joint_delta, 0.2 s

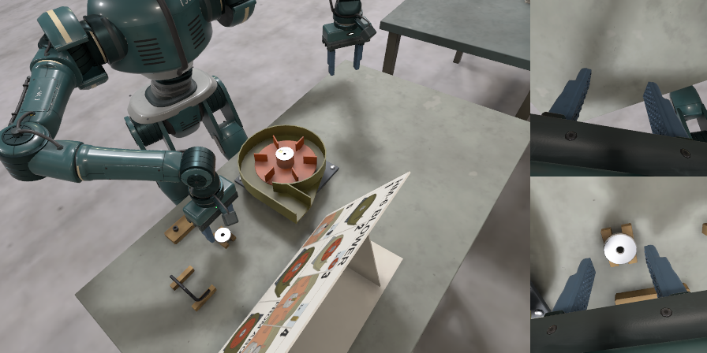R joints 88 32 -101 89 -91 78 -138, 498 -143 46, -1 0 -100, 26 -97 0, 56. L joints 113 82 -106 121 -84 94 -164, 357 363 166, 1 0 -100, -38 -92 -1, 60. Torso joints 406. Base. Camera 950 -252 728, -57 31 -76, 58 81 -10

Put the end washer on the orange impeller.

R493495499488501498493500 B500500500
